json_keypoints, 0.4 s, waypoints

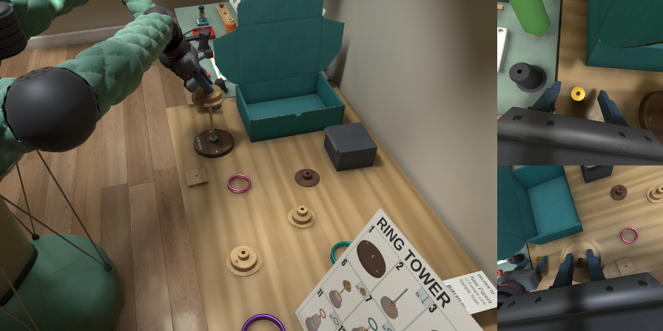R 659 263 211, 47 17 -87, 33 -94 0, 25. L 619 463 35, 57 15 -81, 26 -97 0, 70. Base. Camera 963 -679 816, -15 72 -68, 98 18 -2
{"right": {"points": [603.4, 243.1, 315.3, 652.0, 284.3, 211.1, 666.9, 241.8, 211.0]}, "left": {"points": [551.0, 444.9, 132.7, 630.6, 419.5, 35.5, 607.3, 506.5, 35.5]}, "base": [0.0, 0.0, 0.000]}

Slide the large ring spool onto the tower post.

{"right": {"points": [603.8, 243.4, 308.7, 657.2, 273.0, 204.9, 663.9, 253.6, 204.8]}, "left": {"points": [551.2, 444.8, 132.6, 630.7, 419.4, 35.4, 607.5, 506.4, 35.3]}, "base": [-0.1, 0.2, 0.000]}
